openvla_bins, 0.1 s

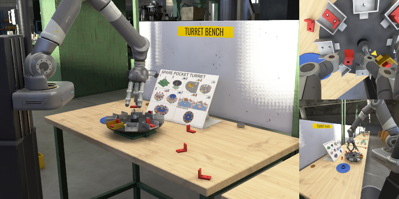R -60 3 1849, -5 98 21, -19 20 -96, 16, tips 0 -21 175, 30 99 175, 0 18 178, -30 106 172. Base. Camera 1450, -3 -97 -23

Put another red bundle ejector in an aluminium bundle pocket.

110 129 124 127 123 126 2 128 128 128 128 128 128 128 128 128 128 128 128 128 128 128
